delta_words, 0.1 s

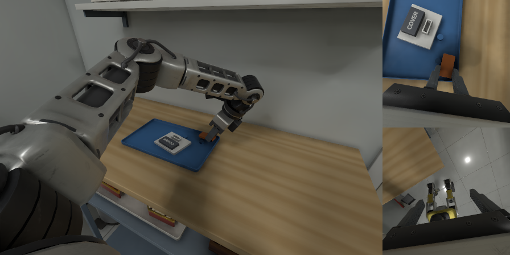R 289 63 6, 0 100 0, 71 0 -71, 110. L 71 348 516, -40 88 28, 57 0 82, 29. Base. Head 45 32. Camera 1231, 0 52 85, 100 0 0

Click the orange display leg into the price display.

R right 0 L left 8 up 12 away 1 tipnear 4 ccw 7 tipright 6 close 12 B500500500 E499499
